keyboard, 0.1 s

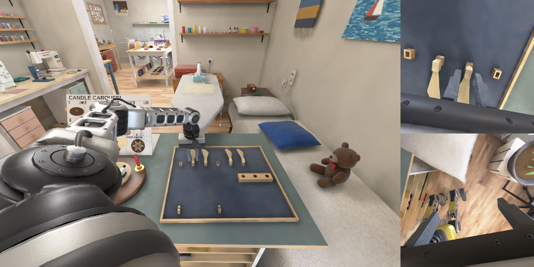R 405 85 -166, 0 100 0, 64 0 -77, 110. L -33 498 540, 3 100 -5, -100 3 -1, 24. Base. Head 50 34. Camera 539, 0 56 83, 100 0 0

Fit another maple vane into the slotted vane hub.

L> d1 f1
